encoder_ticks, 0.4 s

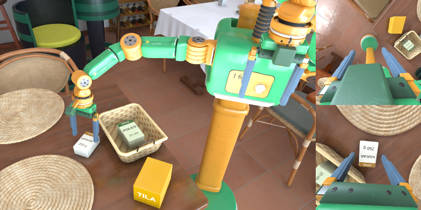R joints 87 89 -115 56 -68 59 -34, 272 -534 68, 16 -1 -99, -9 -100 0, 80. L joints 147 -11 -123 39 156 -111 46, 330 -5 413, 0 0 -100, 0 -100 0, 80. Torso joints 782. Camera 819 -141 724, -77 -17 -62, -25 97 4
3034,3057,738,2687,1276,2716,1665,80,3717,1924,653,2496,3825,784,2572,80,782

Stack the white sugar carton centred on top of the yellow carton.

2869,2954,689,2565,1507,2602,1547,80,3718,1925,653,2499,3825,785,2573,80,782
